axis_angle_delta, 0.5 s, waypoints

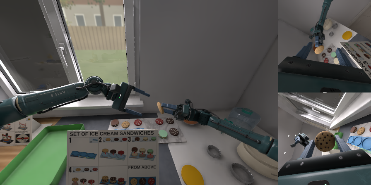R 534 -169 298, 36 93 8, 53 -14 -83, 69. L 454 -46 384, -3 -90 -44, -46 41 -79, 80. Base. Head -4 28. Camera 121 -6 620, 88 -6 -47, -7 -100 0

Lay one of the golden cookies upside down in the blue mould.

right position: -5.1 -0.1 6.7; rotation: 0.99 0.06 0.13 26.1; gripper: 6.6
left position: 1.8 -6.4 -0.5; rotation: -0.92 0.22 0.34 21.1
base: 0.0 0.0 0.0
